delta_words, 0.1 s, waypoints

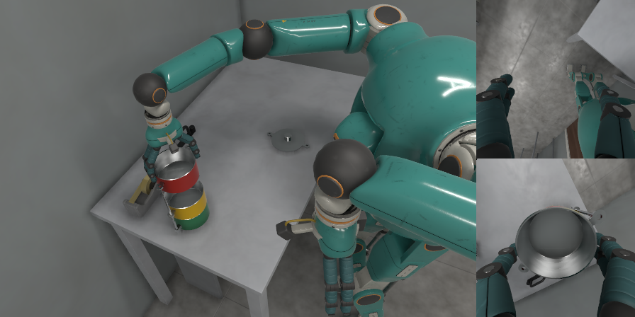R -234 671 637, -1 100 0, -86 -1 -51, 110, tips 0 -64 147, 12 64 148, -12 63 148. L 94 563 285, 0 100 0, -4 0 100, 126, tips 0 75 145, 12 -74 147, -12 -74 147. Base. Camera 903, -7 72 69, 100 10 0

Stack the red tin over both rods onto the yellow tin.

R right 1 down 30 near 1 tipright 1 close 14t500516503i500488502m500488502 L right 0 B500500500
